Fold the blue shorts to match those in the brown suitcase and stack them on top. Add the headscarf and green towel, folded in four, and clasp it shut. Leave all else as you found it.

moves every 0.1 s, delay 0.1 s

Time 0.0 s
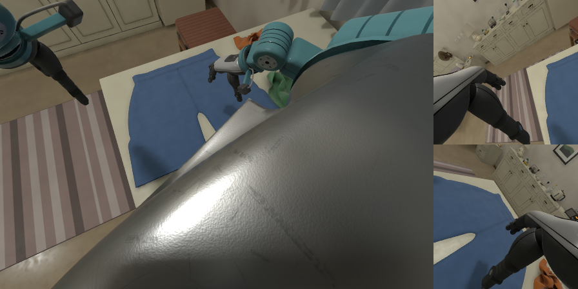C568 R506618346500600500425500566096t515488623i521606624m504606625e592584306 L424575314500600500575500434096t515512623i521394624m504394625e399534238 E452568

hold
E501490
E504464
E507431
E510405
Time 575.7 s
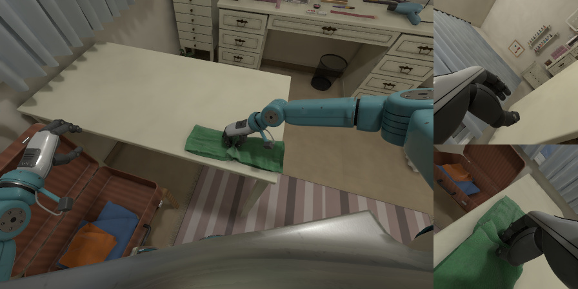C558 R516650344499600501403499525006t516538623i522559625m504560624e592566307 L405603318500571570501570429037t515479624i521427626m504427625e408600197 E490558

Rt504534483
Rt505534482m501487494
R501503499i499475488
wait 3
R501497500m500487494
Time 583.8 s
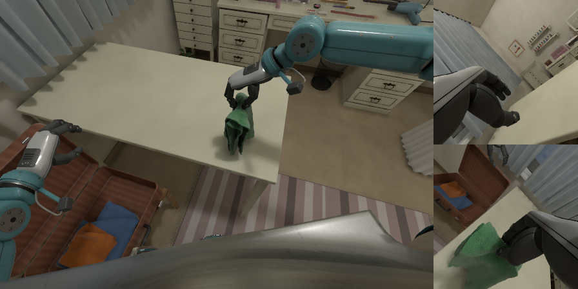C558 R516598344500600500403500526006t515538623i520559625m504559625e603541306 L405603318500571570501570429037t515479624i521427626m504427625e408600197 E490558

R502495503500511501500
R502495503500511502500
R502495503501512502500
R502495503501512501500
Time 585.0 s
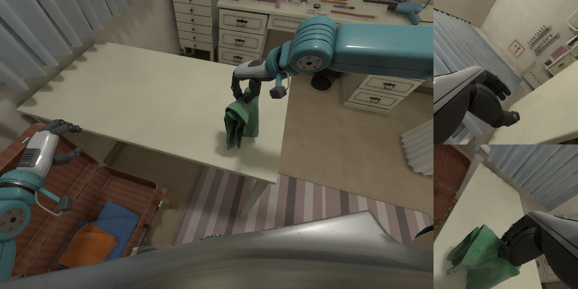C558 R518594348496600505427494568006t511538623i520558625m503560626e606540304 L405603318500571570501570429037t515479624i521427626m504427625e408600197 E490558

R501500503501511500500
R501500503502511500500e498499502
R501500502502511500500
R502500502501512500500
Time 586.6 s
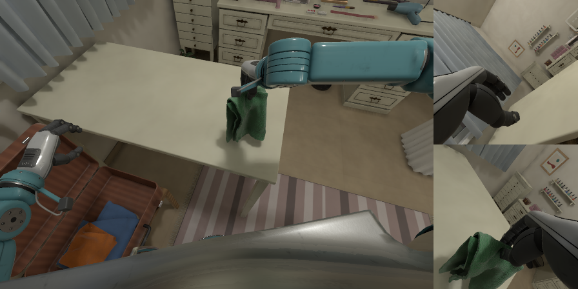C558 R521594352499599514487486598004t506538622i520555624m504560626e597544309 L405603318500571570501570429037t515479624i521427626m504427625e408600197 E490558

R502500503501511500500
R502499503502512500500
R501499502502512500500
R501500502501511501500
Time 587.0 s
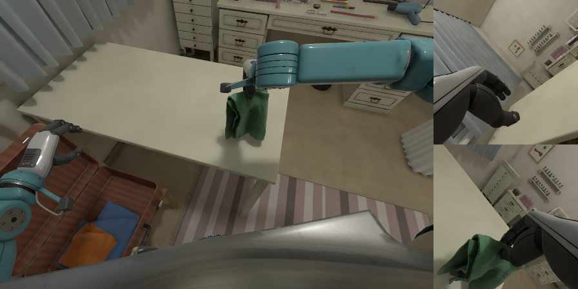C558 R522594354502599516506484599004t505539622i520554624m504560626e592546312 L405604318500571570501570429037t515479624i521427626m504427625e408600197 E490558

R501500502501511501500
R502500502501511500500
R501500502501507500500
hold
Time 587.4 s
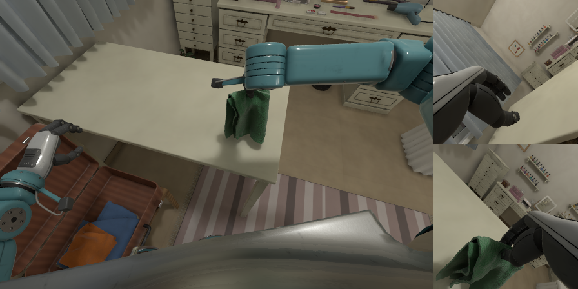C558 R523594355503598517521483596003t505539622i520553624m504560626e588547314 L405604318500571570501570429037t515479624i521427626m504427625e408600197 E490558

hold
hold
hold
R499499500
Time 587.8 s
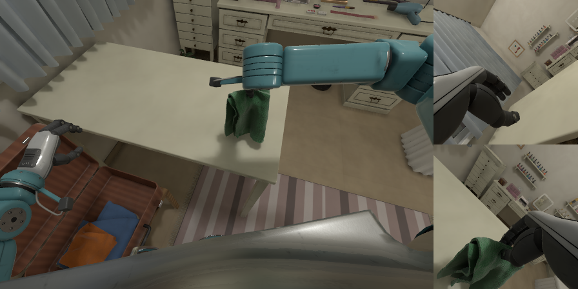C558 R523594355503598517522482596003t504539622i520553624m504560626e588547314 L405604318500571570501570429037t515479624i521427626m504427625e408600197 E490558

R499499501 B500501498
R498500502500499500500 B499501496
R496500503e497496502 B498502495
R495500503500499500500 B497503493
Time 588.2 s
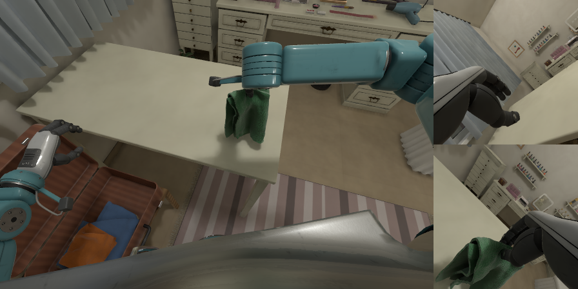C558 R522594355503598517521482596003t504539622i520553624m504560626e588547314 L405604318500571570501570429037t515479624i521427626m504427625e408600197 E490558

R493499505500498500500 B497503491
R492500505500497500500 B497504489
R492500507500497500500 B496505488
R490500507500497500500 B495505486
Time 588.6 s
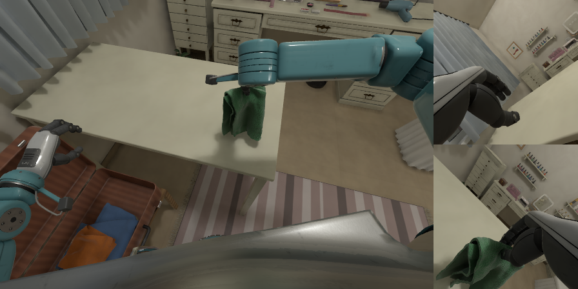C558 R519594357503598517519482597003t504539622i520553624m504560626e586546315 L405603318500571570501570429037t515479624i521427626m504427625e408600197 E490558

R489499507500497500500 B495506485
R488500508500497500500 B495506483
R487500510500496500500 B494507482
R486500509500496501500 B493507481
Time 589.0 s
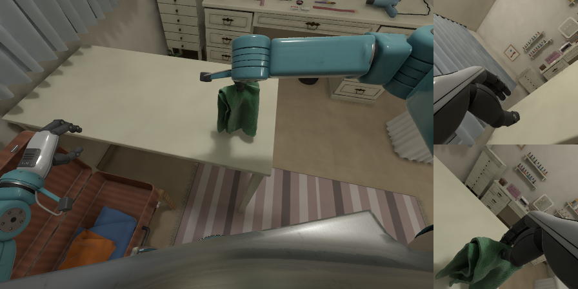C558 R514594361502598517513482598003t504539622i520553624m504560626e582546315 L405603318500571570501570429037t515479624i521427626m504427625e407600197 E490558

R486499509500496500500 B493508480
R484500509500495500500 B493508478
R483500510500495500500 B493508478
R483500510500495500500 B493508477
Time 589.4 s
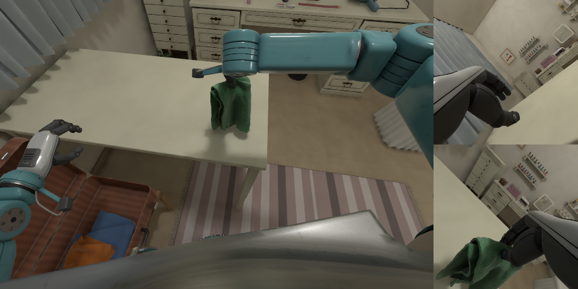C558 R508594365501599517507483598003t504539622i520553624m504560626e578546317 L405603318500571570501570429037t515479624i521427626m504427625e407601197 E490558

R483499509500495500500 B493509477
R482500509500495501500e487497503 B493509477
R481500509500495500500 B492509477
R482499509501495500500 B492509476
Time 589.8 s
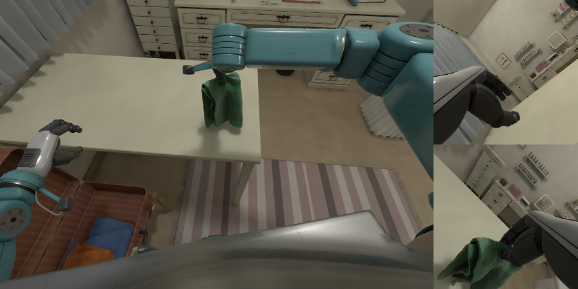C558 R501594369500599517500483599003t504539622i520553624m504560626e573546319 L405603318500571570501570429037t515479624i521427626m504427625e408601197 E490558

R482499508501495500500 B493509476
R482500508500495500500 B493508477
R482500508500495500500 B493508478
R482500507500496501500 B493508478
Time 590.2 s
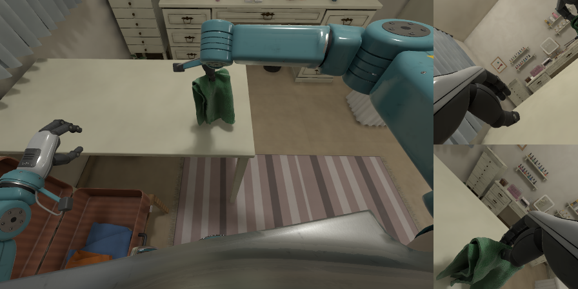C558 R492594373499599517492483598003t505539622i520553624m504560626e565546319 L406603318500571570501570429037t515479624i521427626m504427625e407600197 E490558

R483500506500496501500 B493508478
R483500505500496500500 B493508479
R484500505500496500500 B493508481
R485500505500496500500 B494507482
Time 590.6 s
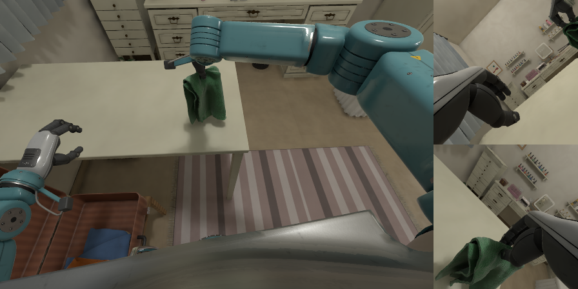C558 R485594375497599517486483598003t504539622i520553624m504560626e560546320 L405603318500571570501570429037t515479624i521427626m504427625e408601197 E490558

R486500504501496500500 B495506483
R487500504501497500500e489496500 B495506484
R489500503500497500500 B495505486
R489499502500497500500 B496505488
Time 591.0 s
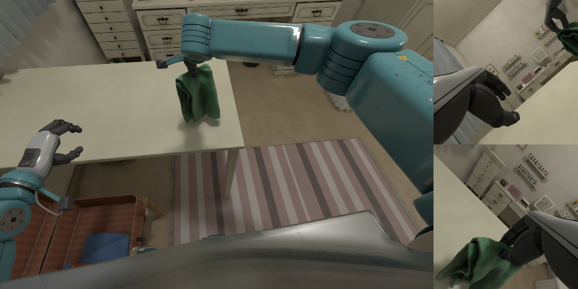C558 R479594377496598517481482597003t504539622i520553624m504560626e554545319 L405603318500571570501570429037t515479624i521427626m504427625e408600197 E490558

R491499502500498500500 B497504489
R492500503500498500500 B497503491
R494500502 B497503493
R496500500500499500500 B498502494
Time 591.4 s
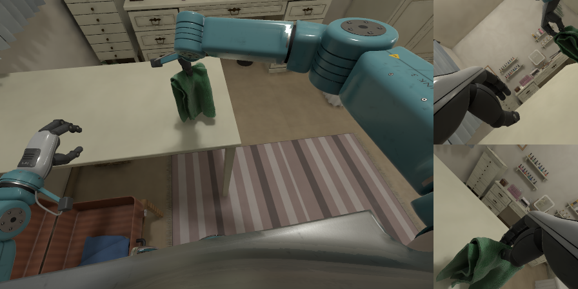C558 R475594378496598517477483596003t505539622i520553624m504560626e552545320 L405603318500571570501570429037t515479624i521427626m504427625e408600197 E490558

R497499500 B499501496
R499500501
hold
hold
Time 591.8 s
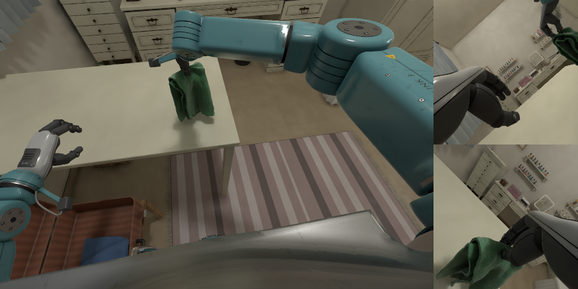C558 R474594378496598517476483596003t505539622i520553624m504560626e550545319 L405603318500571570501570429037t515479624i521427626m504427625e408600197 E490558

hold
hold
hold
hold
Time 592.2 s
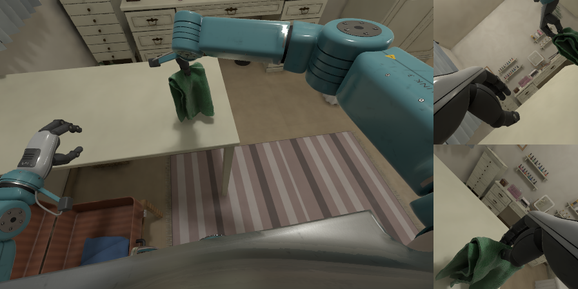C558 R474594378496598517476483596003t505539622i520553624m504560626e550545320 L405603318500571570501570429037t515479624i521427626m504427625e408600197 E490558

hold
hold
hold
hold
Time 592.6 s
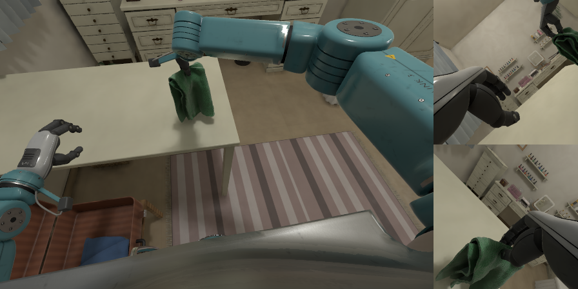C558 R474594378496598517476483596003t505539622i520553624m504560626e550545320 L405603318500571570501570429037t515479624i521427626m504427625e408600197 E490558

hold
hold
hold
hold
R499500506502501500500
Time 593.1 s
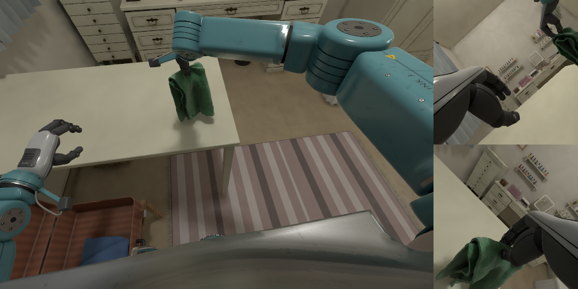C558 R474594378496598517476483596003t505539622i520553624m504560626e550545320 L405603318500571570501570429037t515479624i521427626m504427625e408600197 E490558

R498501512505501501500
R498501514506501501500
R498501514506501501500
R498501514506502502500
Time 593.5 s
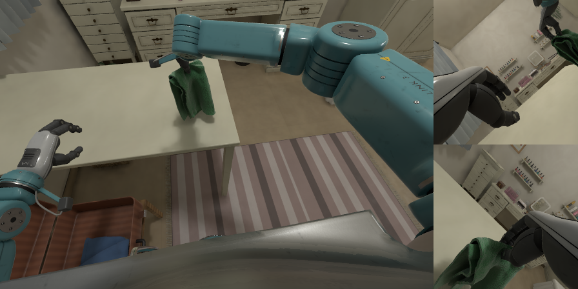C558 R473594383495597523478476595003t504539622i520554624m504561626e548547319 L405603318500571570501570429037t515479624i521427626m504427625e408600197 E490558

R497502514506502502500t515535482
R497501514506501501500
R498501514506501501500
R498503514506501501500m501483492
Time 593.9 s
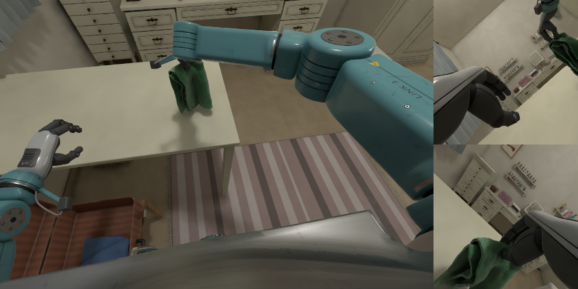C558 R472594390494595532480468593003t504539622i520554624m504561626e545549318 L405603318500571570501570429037t515479624i521427626m504427625e408600197 E490558

R498506513506500501500
R498507513506500501500
R498507512506500502500
R499508508505500502500
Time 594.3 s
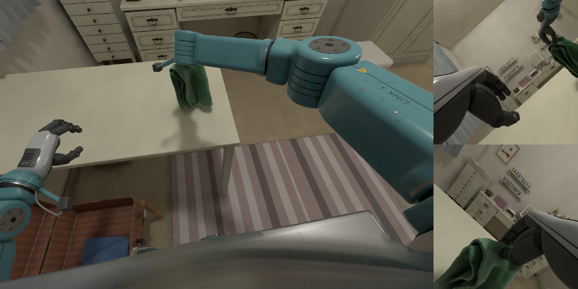C558 R471597396492592539482460590003t505540622i520554624m505561627e541552317 L405603318500571570501570429037t515479624i521427626m504427625e408600197 E490558

R499511502503500501500
R500512498
R500512496
R501509497e501501500
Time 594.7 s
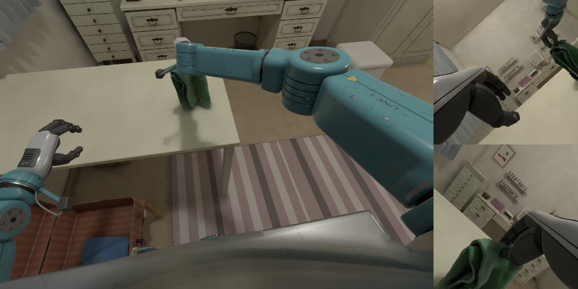C558 R471601397491590543482456588003t505540622i520554624m505561627e541555316 L405603318500571570501570429037t515479624i521427626m504427625e408600197 E490558

hold
hold
hold
hold
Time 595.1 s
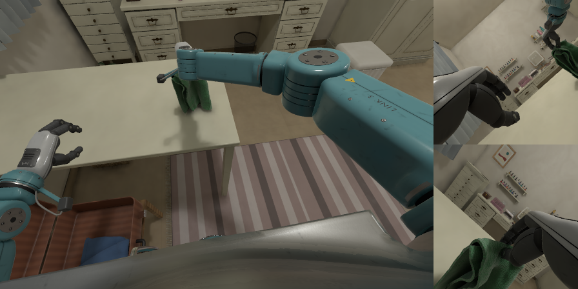C558 R471603396491590543482456588003t505540622i520554624m505561627e541555316 L405603318500571570501570429037t515479624i521427626m504427625e408600197 E490558

hold
hold
hold
hold
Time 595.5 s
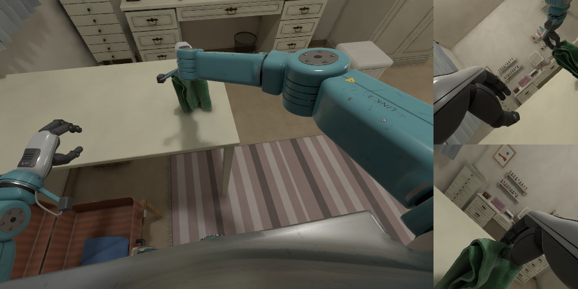C558 R471603396491590543482456588003t505540622i520554624m505561627e541555316 L405603318500571570501570429037t515479624i521427626m504427625e408600197 E490558

hold
hold
hold
hold
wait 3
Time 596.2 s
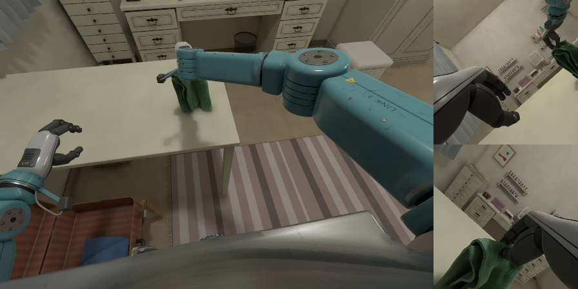C558 R471603396491590543482456588003t505540622i520554624m505561627e541555316 L405603318500571570501570429037t515479624i521427626m504427625e408600197 E490558

R501492498499500500500
R502485495498500500500
R503482493498500499500
R504485492498499499500
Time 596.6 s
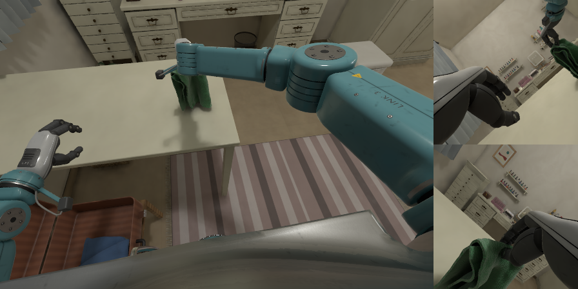C558 R472598394492591541482458589003t505540622i520554624m505561627e544552318 L405603318500571570501570429037t515479624i521427626m504427625e408600197 E490558

R504490488497499499500
R506494485
R506495483498500500500
R507496483497499500500
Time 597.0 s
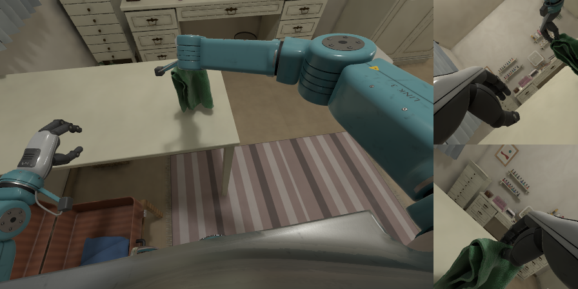C558 R474595388492592538481461590003t505540622i520554624m505561627e550550319 L405603318500571570501570429037t515479624i521427626m504427625e408600197 E490558

R507496483497499499500
R507496483497499499500e512493502
R506496483
R507497483498500500500
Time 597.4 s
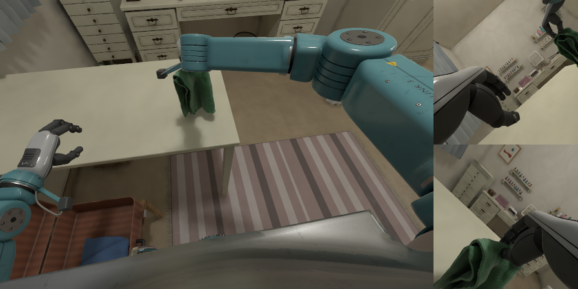C558 R477593381492594534479465591003t505540622i520554624m505561627e556548320 L405603318500571570501570429037t515479624i521427626m504427625e408600197 E490558

R506499483498499500500
R507500483
R506500483499499499500
R506499483499499499500
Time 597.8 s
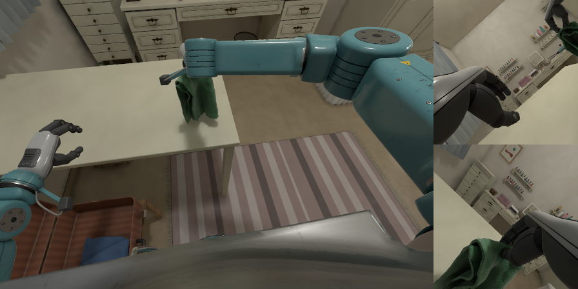C558 R480593373492594533478466592003t505540622i520554624m505561627e561548320 L405603318500571570501570429037t515479624i521427626m504427625e408600197 E490558

R506500482498499500500e511497500
R507500482498499500500e510496500
R507500483
R506500484499499499500
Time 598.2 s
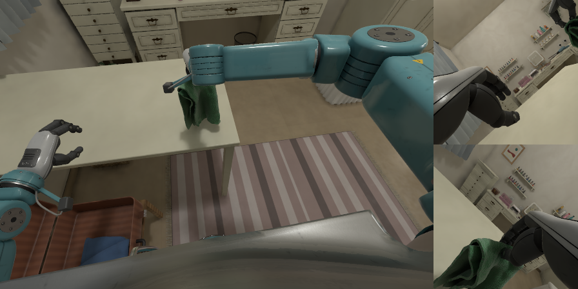C558 R482593367492595531477468592003t505540622i520554624m505561627e564548320 L405603318500571570501570429037t515479624i521427626m504427625e408600197 E490558

R503500490
R501500497
R500500500
R500500500
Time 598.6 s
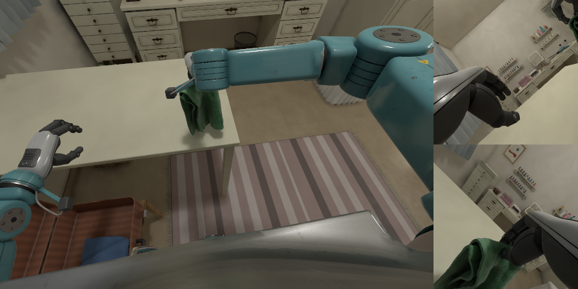C558 R483593363492595530476469592003t505540622i520554624m505561627e566548319 L405604318500571570501570429037t515479624i521427626m504427625e408600197 E490558

hold
hold
hold
hold
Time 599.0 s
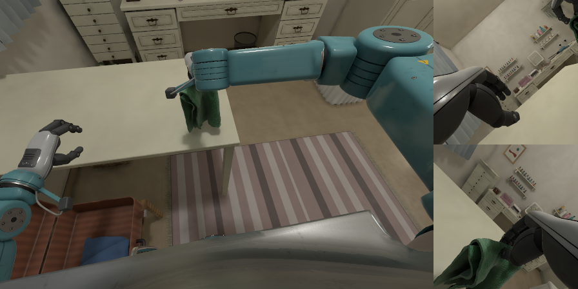C558 R483593363492595530476469592003t505540622i520554624m505561627e566548319 L405603318500571570501570429037t515479624i521427626m504427625e408600197 E490558

hold
hold
hold
hold
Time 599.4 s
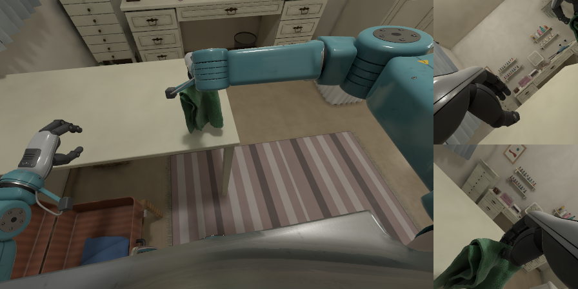C558 R483593363492595530476469592003t505540622i520554624m505561627e566548319 L405603318500571570501570429037t515479624i521427626m504427625e408600197 E490558

hold
hold
hold
hold
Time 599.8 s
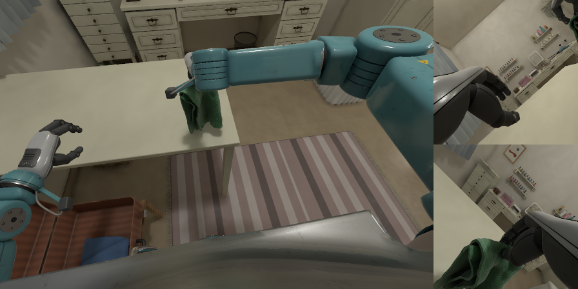C558 R483593363492595530476469592003t505540622i520554624m505561627e566548319 L405603318500571570501570429037t515479624i521427626m504427625e408600197 E490558

hold
hold
hold
hold
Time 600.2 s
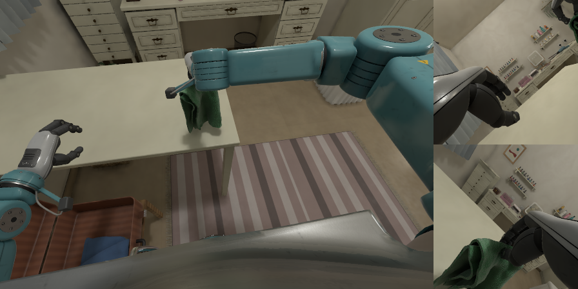C558 R483593363492595530476469592003t505540622i520554624m505561627e566548319 L405603318500571570501570429037t515479624i521427626m504427625e408600197 E490558

hold
hold
hold
hold
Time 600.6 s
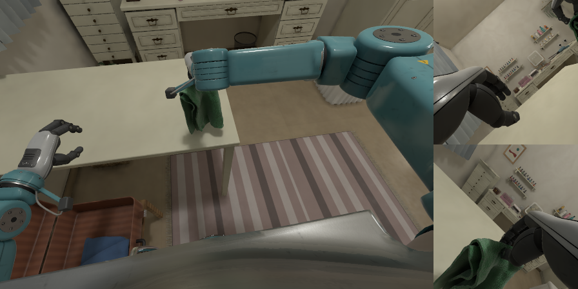C558 R483593363492595530476469592003t505540622i520554624m505561627e566548319 L405603318500571570501570429037t515479624i521427626m504427625e408600197 E490558

hold
L507497508498502496500t500503500i500498500m500497500
L515494515496504491500t500502500m500498500
L518492519495504489500t500505500i500496500m500495500
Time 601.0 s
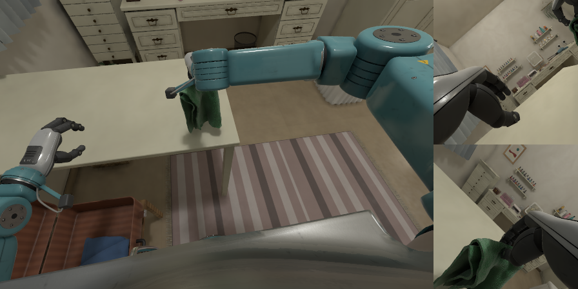C558 R483593363492595530476469592003t505540622i520554624m505561627e566548319 L409602321506573568503568427040t515481624i521426626m504425625e407602201 E490558

L517492519494504489500t501502500i500498500m500499500
L517492519494504489500t501505500i500495500m500495500
L518492518495505490500t500502500i500498500m500499500
L518493518495505490500t500506500i500494500m500494500
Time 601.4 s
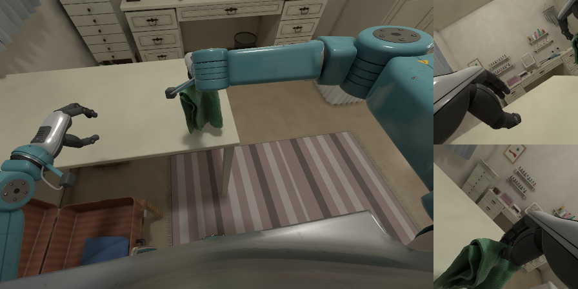C558 R483593363492595530476469592003t505540622i520554624m505561627e566548319 L417599329522576561509561421048t515485624i521422626m504421626e406604214 E490558

L517493519495504489500t500502500i500499500m500499500
L517492519495504489500t500506500i500494500m500494500
L518493518495504489500t500502500i500498500m500498500
L517493518495504489500t500506500i500494500m500494500
